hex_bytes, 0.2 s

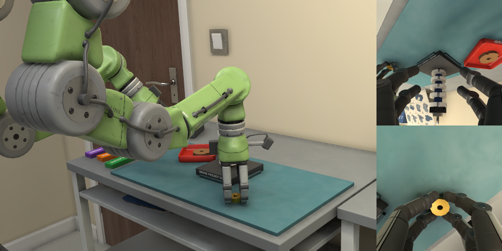R 75 446 988, 0 100 0, -1 0 -100, 6, tips 20 -7 148, 18 15 147, -18 12 148, -18 -12 147. L -61 343 1172, 62 79 0, 0 0 100, 65, tips 18 40 146, 18 -40 147, -18 -40 147, -18 40 147. Base. Camera 1353, -2 27 96, 100 7 0

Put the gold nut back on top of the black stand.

800800800800800800FFF80186A7BF80076B7B28007607A880089C7B08008008008008008007C4800800800800800800800800800800800800800800800
